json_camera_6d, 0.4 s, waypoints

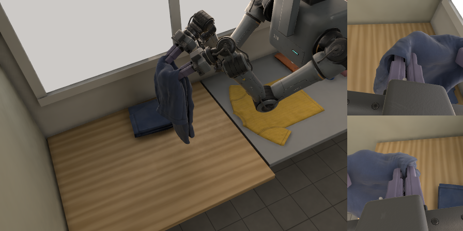R -24 -230 1331, -68 73 6, -55 -57 61, 7. L 21 -159 1260, -83 45 34, -12 -73 68, 7. Base. Camera 1355, -9 -68 -73
{"right": {"position": [-0.024, -0.230, 1.331], "rotation": [-0.479, -0.381, -0.790, -0.550, -0.571, 0.609], "gripper": 0.007}, "left": {"position": [0.021, -0.159, 1.260], "rotation": [-0.549, -0.520, -0.654, -0.119, -0.727, 0.677], "gripper": 0.007}, "base": [0.000, 0.000, 0.000]}

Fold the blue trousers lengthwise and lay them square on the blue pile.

{"right": {"position": [-0.025, -0.240, 1.322], "rotation": [-0.457, -0.402, -0.794, -0.547, -0.577, 0.606], "gripper": 0.006}, "left": {"position": [0.021, -0.169, 1.250], "rotation": [-0.528, -0.535, -0.659, -0.120, -0.722, 0.682], "gripper": 0.005}, "base": [0.000, 0.000, 0.000]}
